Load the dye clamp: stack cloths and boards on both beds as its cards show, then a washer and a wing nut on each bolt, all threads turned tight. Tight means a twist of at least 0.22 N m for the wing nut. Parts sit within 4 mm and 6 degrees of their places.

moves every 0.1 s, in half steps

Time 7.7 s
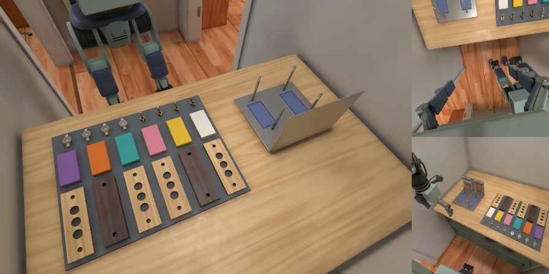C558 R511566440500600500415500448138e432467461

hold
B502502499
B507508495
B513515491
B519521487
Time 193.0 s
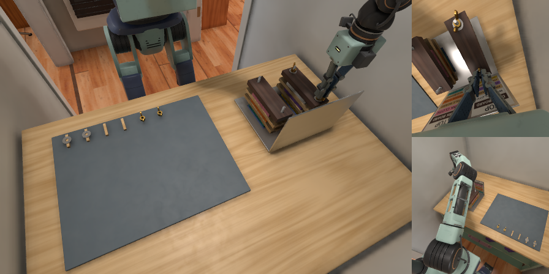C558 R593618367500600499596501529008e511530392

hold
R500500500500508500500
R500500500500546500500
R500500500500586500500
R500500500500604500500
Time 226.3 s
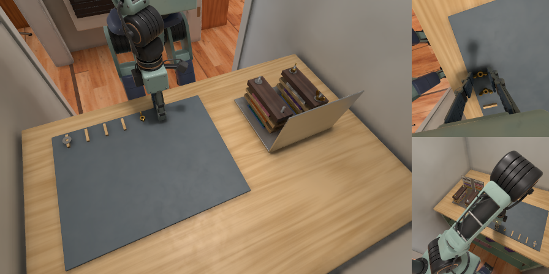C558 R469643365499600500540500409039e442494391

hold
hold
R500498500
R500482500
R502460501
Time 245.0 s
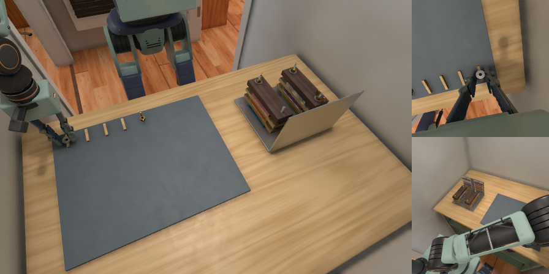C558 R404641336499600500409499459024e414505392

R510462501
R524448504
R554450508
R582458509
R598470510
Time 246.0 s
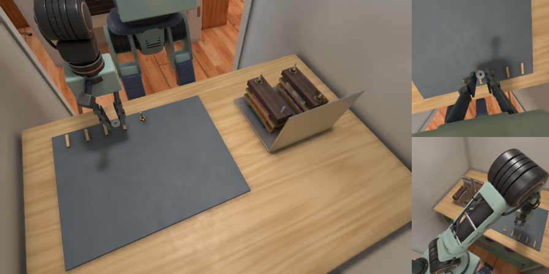C558 R446625341499600500409499459024e437489397

R602484511e543488504
R602486511
R600486511
R602484511
R604484512
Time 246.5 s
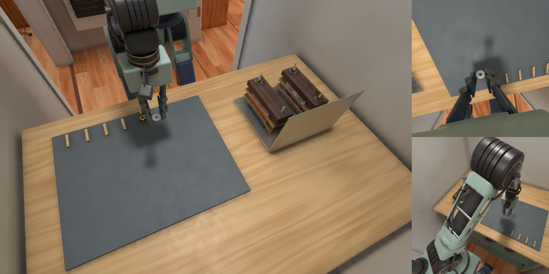C558 R475620344499600500409499459024e451486398

R604484512
R602486511
R600486511
R602486511
R604484512
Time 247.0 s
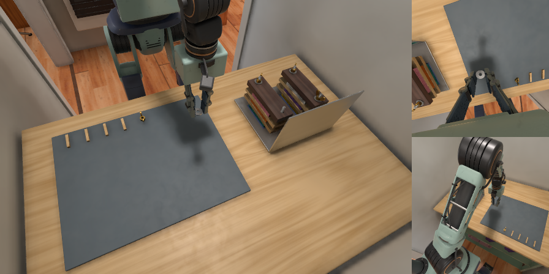C558 R503616347499600500409499459024e465487399

R604484512
R602484511
R602486511e541516497
R602486511
R602484511
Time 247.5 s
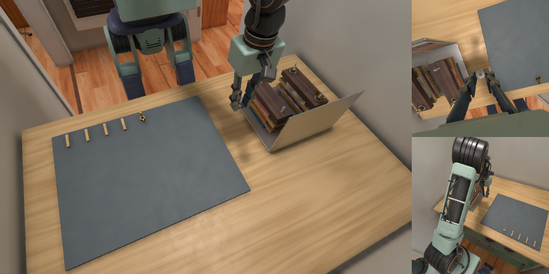C558 R531612349499600500409499459024e479491398

R604484512
R602486511
R598488510
R585496510
R567506508499500497500
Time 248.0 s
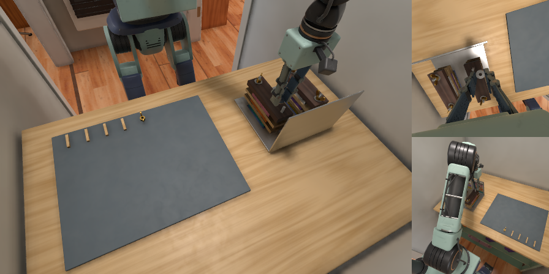C558 R558609352499600500409499459024e494500399

R541520503
R517528499
R506520500
hold
hold
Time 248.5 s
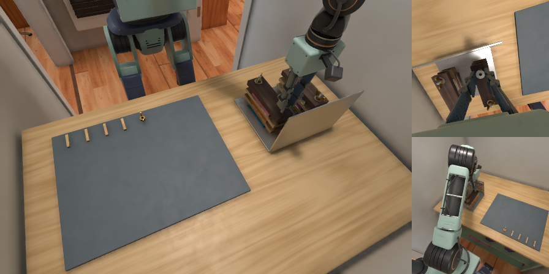C558 R562613353500600499409499459024e498504398

R498500499
hold
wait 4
R500502500
R500506500
R500508500
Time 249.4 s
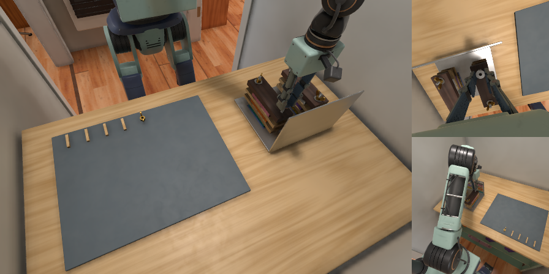C558 R562614353500600499409499459024e498504397

R500510500
R500512500
R500512500
R500508500
hold
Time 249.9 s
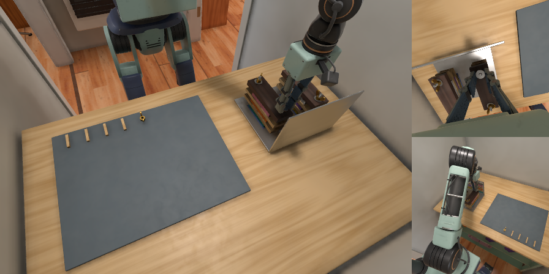C558 R562617352500600499409499459024e499505397

hold
hold
R500508500
R500518500
R500520500
R500514500
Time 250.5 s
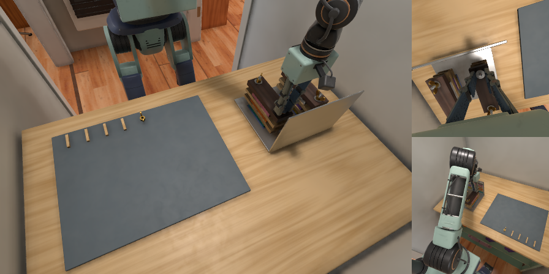C558 R562620352499600499409499459024e500507396

hold
R500502500500500500510
R500500500500500500504
hold
R504502501
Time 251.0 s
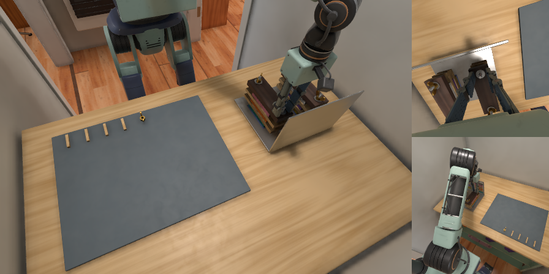C558 R562621353500600499409499459028e500507396

R506502502
R498502499
R491502497
R492502497
R500502500500500500507
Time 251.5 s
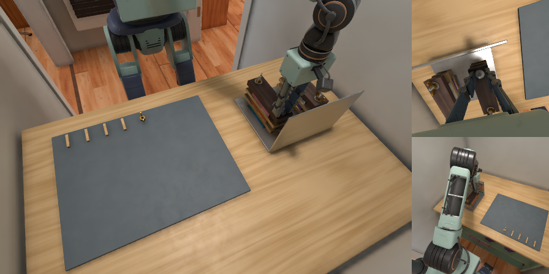C558 R561621352500600499409500459028e499507396

R504502501
hold
hold
hold
hold
R498484499500498500500
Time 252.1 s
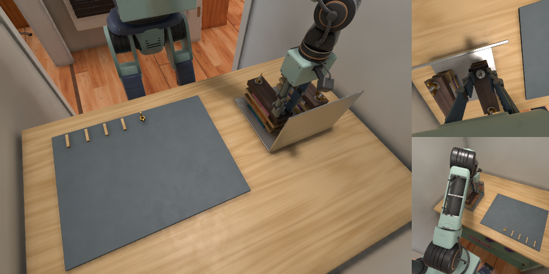C558 R561621353500600499409499459035e500507396

R492464499500496500500
R476448502500490500500
R458448505500482500515e456458506
R442468502500476500500
R434494503499472502500
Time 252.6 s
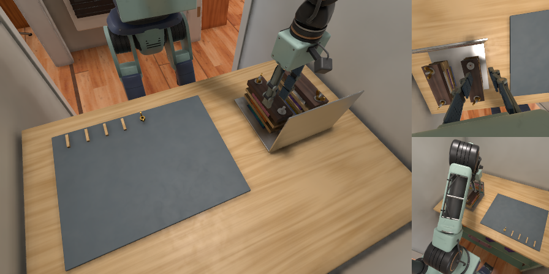C558 R551610353500600499416499445050e491498398

R427510505501468503500
R422514505502466501500
R419514502500466500500
R421516503500466500500
R422516505502466501500
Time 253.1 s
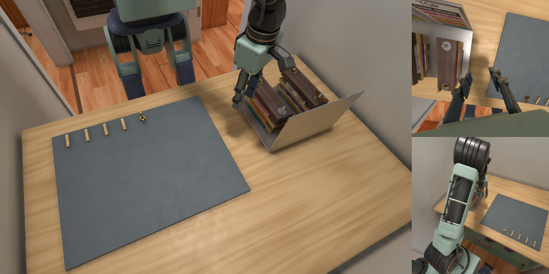C558 R529614355500600499438499421050e477491398

R418518504502466501500
R418516504499466502500
R420516505499466502500
R420516505500466500500
R418518504502466501500
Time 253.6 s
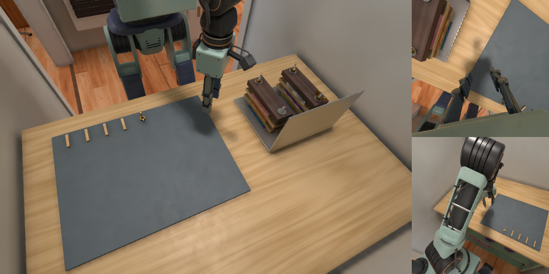C558 R507619356500600499467499405050e464487399

R419516502502466501500
R421516503500466500500
R418516504499466502500
R422516505499466502500
R420518505500466500500e445502500
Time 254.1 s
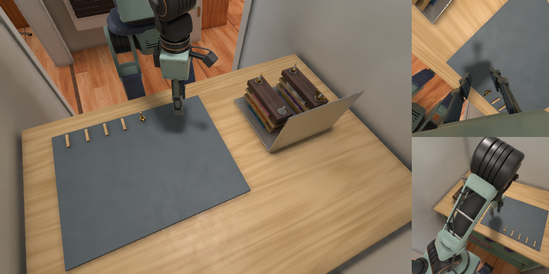C558 R485624357500600499500499400050e450486399

R418518504500466500500e443504500
R418516504499466502500e446504503
R420516505499466502500e447506505
R420520505502466501500e450508504
R425522504500468500500e453510503
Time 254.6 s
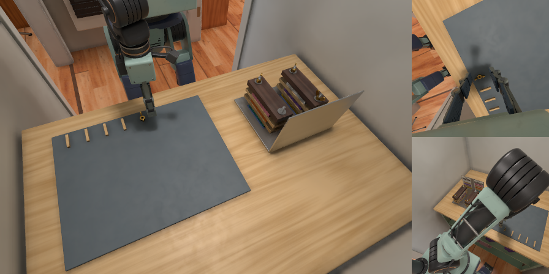C558 R464628359500600500529500404050e435487400

R442524502499476502500
R465524503499484502500
R485514501
R494504500
R498500499
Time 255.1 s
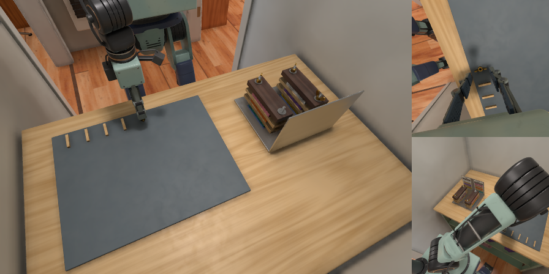C558 R455633359499600499542499409050e429490399

hold
R502502501
R500512500
R500524500502502501500
R500534500
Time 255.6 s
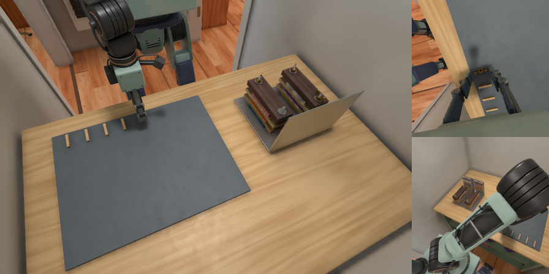C558 R455636359499600500541500409050e430491397

R500538500500502500500
R502532501
R501522498
hold
R500502500
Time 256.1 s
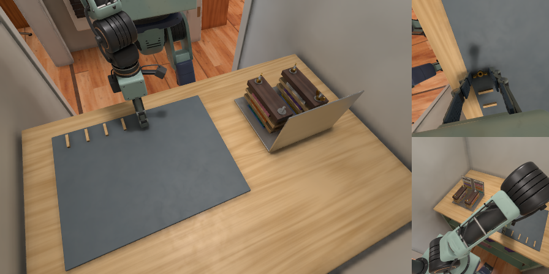C558 R455643359499600500540500408050e432496392

hold
R500500500500500500476
hold
hold
hold
